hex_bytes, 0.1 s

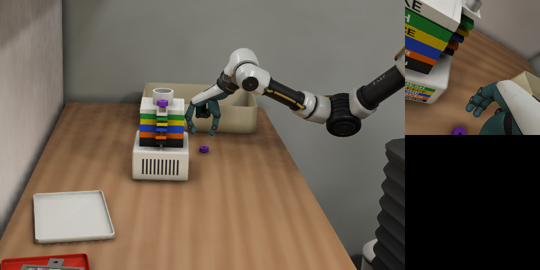R 27 552 1809, 1 100 0, -94 1 35, 37, tips 15 21 124, 24 73 125, 6 73 126, -10 40 66, -21 39 60. Base. Camera 623, 1 30 95, 100 -5 0

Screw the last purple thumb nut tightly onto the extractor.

7EA8038247EE80A7F79DF800800800800800800800800800800800800800800800800800800
